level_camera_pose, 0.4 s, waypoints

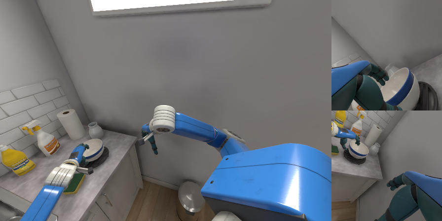R -75 402 362, 0 100 0, -55 0 84, 96, tips 15 -12 123, 21 106 124, 4 106 125. L -459 557 410, -19 85 49, 31 53 -79, 66, tips 16 -6 124, 21 -88 125, 4 -85 126. Base. Head -33 31. Camera 686, 0 52 85, 100 0 0
R481601341500600500445500584096t500500500i500500500m500500500 L385639353481585549531553421066t500500500i500500500m500500500 B500500500 E500500

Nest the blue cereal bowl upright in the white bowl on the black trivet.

R481600340500600500445500584096 L390627340481585549531553421073t500503500i500497500m500494499
